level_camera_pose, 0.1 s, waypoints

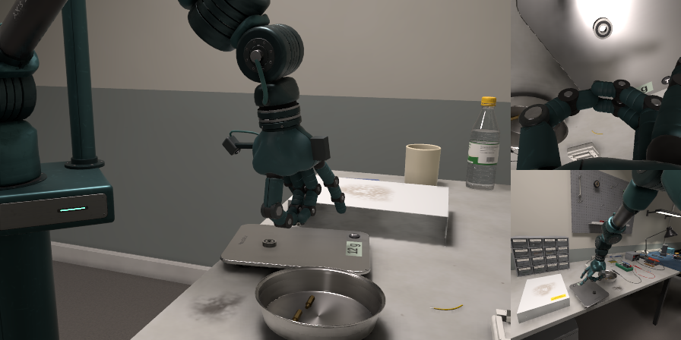R 59 244 717, 15 99 4, 58 -12 81, 0, tips 0 -7 128, 35 89 140, 12 3 130, -12 3 130, -35 82 143. Camera 1064, 0 22 97, 100 -1 0
R515561429515599504558488581000t500500500i500500500m500500500r500500500l500500500

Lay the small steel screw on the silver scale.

R514568434510599513555484582000t500502499i500502499m500499499r500498499l500500501
